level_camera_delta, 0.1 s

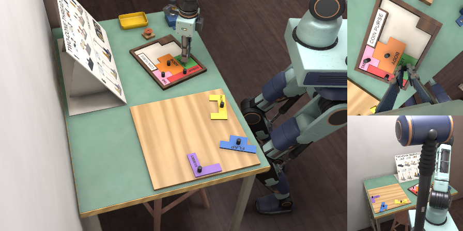R 58 942 1118, -1 100 1, 27 -1 96, 13. Base. Camera 980, 1 75 66, 100 -1 0

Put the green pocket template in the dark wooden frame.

R500501500500500500509 B500500500
